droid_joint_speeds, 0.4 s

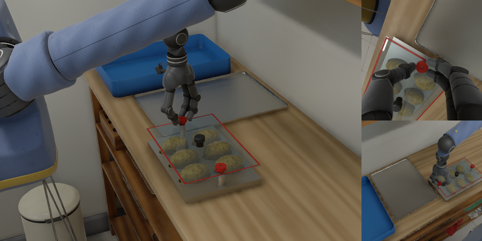R joints 115 24 -113 127 -67 11 163, 570 -29 91, 0 0 -100, 88 47 1, 22, tips 0 -25 176, 15 19 177, -15 21 178. Torso joints 610. Base. Camera 68 -1606 958, 27 84 -47, 94 -33 -6

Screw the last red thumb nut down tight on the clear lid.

[0.01, 0.00, 0.00, 0.00, 0.00, 0.00, -0.19, 0.83, 0.000, -0.027, 0.008, 0.000, 0.019, 0.004, 0.000, 0.030, 0.008, 0.000, 0.000, 0.000, 0.000]
